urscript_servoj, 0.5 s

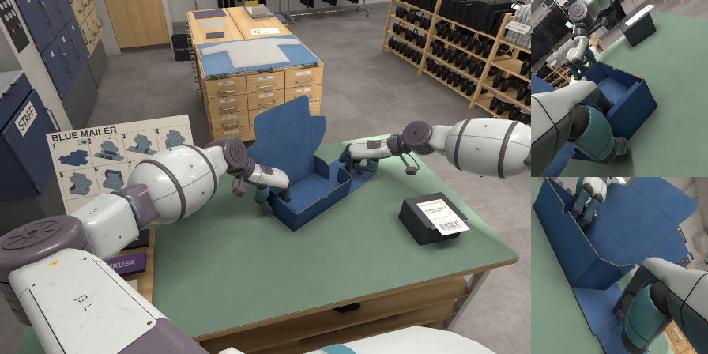R joints 88 45 -84 75 120 -26 -66, 876 -182 839, 33 19 -93, 42 84 33, 0, tips 29 54 100, 25 63 155, 8 54 93. L joints 93 41 -87 84 103 -48 -51, 768 102 847, 6 -2 -100, -15 99 -3, 4, tips 22 -43 152, 30 -71 154, 6 -65 152. Torso joints 482. Base. Camera 89 253 1535, 76 -15 -64, -21 -98 -3
servoj([1.5348, 0.7795, -1.4658, 1.3056, 2.0896, -0.4468, -1.1518]) # right
rq_move(255) # right
set_thumb([0.029, 0.054, 0.100]) # right
set_index([0.025, 0.063, 0.155]) # right
set_middle([0.008, 0.054, 0.093]) # right
servoj([1.6230, 0.7142, -1.5116, 1.4652, 1.8032, -0.8447, -0.8952]) # left
rq_move(245) # left
set_thumb([0.022, -0.043, 0.152]) # left
set_index([0.030, -0.071, 0.154]) # left
set_middle([0.006, -0.065, 0.152]) # left
set_torso([0.482])
set_base([0.000, 0.000, 0.0000])

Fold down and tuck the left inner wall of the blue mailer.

servoj([1.5378, 0.9136, -1.5401, 1.5101, 2.0306, -0.3620, -1.0670]) # right
set_thumb([0.029, 0.055, 0.100]) # right
set_index([0.026, 0.057, 0.153]) # right
servoj([1.6123, 0.7076, -1.4939, 1.4493, 1.8300, -0.8579, -0.9581]) # left
rq_move(255) # left
set_thumb([0.025, -0.068, 0.142]) # left
set_index([0.029, -0.057, 0.148]) # left
set_middle([0.006, -0.059, 0.150]) # left
set_torso([0.481])
set_base([0.000, 0.000, -0.0006])
